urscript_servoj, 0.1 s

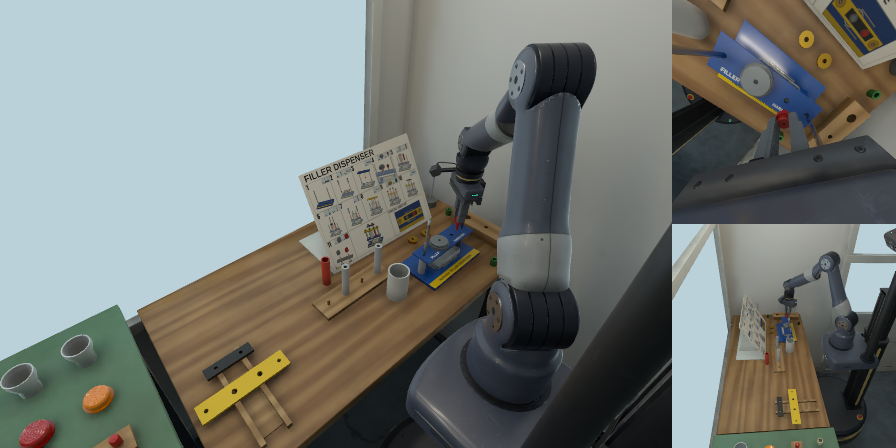R joints 42 34 92 0 54 -97, 382 -291 155, 0 0 -100, 82 -58 0, 16. Torso joints 527. Base. Camera -45 483 778, 62 -49 -62, -64 -77 -3
servoj([0.7358, 0.5936, 1.6056, 0.0012, 0.9402, -1.6947])
rq_move(217)
set_torso([0.527])
set_base([0.000, 0.000, 0.0000])

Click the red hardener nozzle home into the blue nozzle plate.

servoj([0.7193, 0.6269, 1.5957, 0.0009, 0.9177, -1.7592])
rq_move(227)
set_base([0.000, 0.000, 0.0001])
